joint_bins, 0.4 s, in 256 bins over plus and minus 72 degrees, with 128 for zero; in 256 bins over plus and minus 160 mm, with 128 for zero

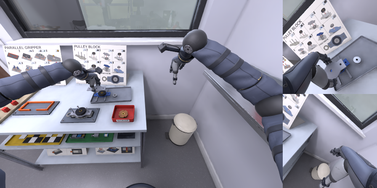R joints 88 29 -64 92 -123 95 -126, 620 -113 202, 0 0 -100, 100 0 0, 96, tips 15 -12 123, 21 106 124, 4 106 125, -13 107 122, -28 104 102. L joints 95 63 -93 99 64 -65 50, 605 347 94, 0 0 -100, -99 -15 0, 53, tips 15 -13 124, 24 -81 126, 6 -80 125, -10 -41 57, -22 -41 51. Torso joints 631. Base. Camera 135 9 490, 74 8 -66, 11 -99 0

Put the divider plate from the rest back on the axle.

128 128 128 128 128 128 128 255 128 128 128 128 128 128 128 128 128 128 128 128 128 128 128 130 155 134 158 132 123 125 102 128 128 128 128 128 128 128 128 128 128 127 128 128 127 127 128 128 128 128
